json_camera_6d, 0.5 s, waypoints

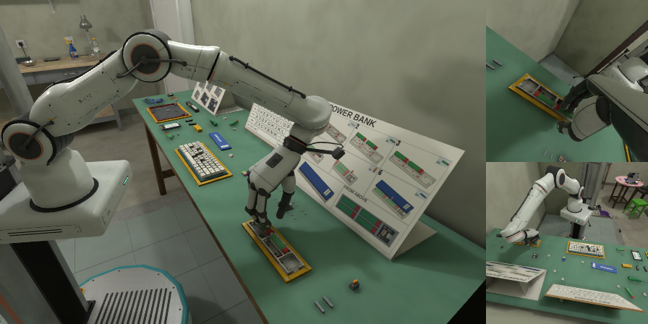R 82 150 754, 4 87 49, -87 27 -41, 27, tips 21 42 177, 34 90 177, 9 90 177, -14 57 94, -30 55 85. Base. Camera 557, -3 -86 -50
{"arm": {"position": [0.082, 0.150, 0.754], "rotation": [0.485, 0.415, -0.770, -0.874, 0.267, -0.407], "gripper": 0.027, "thumb": [0.021, 0.042, 0.177], "index": [0.034, 0.090, 0.177], "middle": [0.009, 0.090, 0.177], "ring": [-0.014, 0.057, 0.094], "little": [-0.030, 0.055, 0.085]}, "base": [0.000, 0.000, 0.000]}

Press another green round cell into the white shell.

{"arm": {"position": [0.082, 0.160, 0.761], "rotation": [0.499, 0.412, -0.762, -0.866, 0.277, -0.417], "gripper": 0.028, "thumb": [0.022, 0.042, 0.177], "index": [0.034, 0.091, 0.178], "middle": [0.009, 0.092, 0.178], "ring": [-0.014, 0.057, 0.094], "little": [-0.029, 0.055, 0.085]}, "base": [0.000, 0.000, 0.000]}
